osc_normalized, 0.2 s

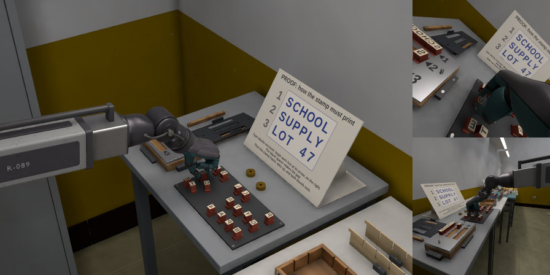R 694 99 29, 0 1 -100, 99 11 0, 0, tips 15 36 121, 16 62 122, 6 33 80, -8 30 73, -16 31 64. Base. Camera 237 -1026 963, 32 76 -56, 91 -41 -4

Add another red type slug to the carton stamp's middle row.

[-0.002, -0.002, 0.044, 0.000, 0.000, 0.000, 1.00, 0.000, 0.000, 0.000, 0.000, 0.000, 0.000, 0.000, -0.004, -0.016, 0.001, -0.004, -0.013, -0.001, -0.004, -0.017, 0.000, 0.000, 0.000]
